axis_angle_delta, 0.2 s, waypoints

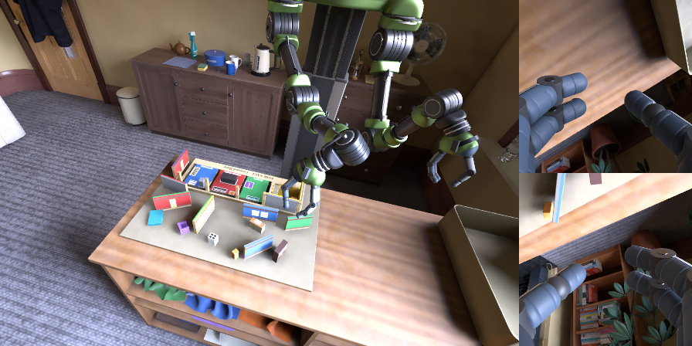R 764 16 276, 50 -15 -85, 35 93 4, 32, tips 0 -25 146, 12 24 147, -12 24 147. L 542 450 345, 31 15 -94, 51 81 30, 30, tips 0 24 145, 12 -23 147, -12 -23 147. Base. Camera 1240 3 825, -72 -16 -68, -28 96 8

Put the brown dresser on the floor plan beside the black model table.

right position: 0.0 0.0 -2.6; gripper: 3.2; thumb: 0.0 0.0 0.0; index: 0.0 0.0 0.0; middle: 0.0 0.0 0.0
left position: -0.1 0.0 -2.6; gripper: 3.0; thumb: 0.0 0.0 0.1; index: 0.0 0.0 0.0; middle: 0.0 0.0 0.0
base: 0.0 0.0 0.0
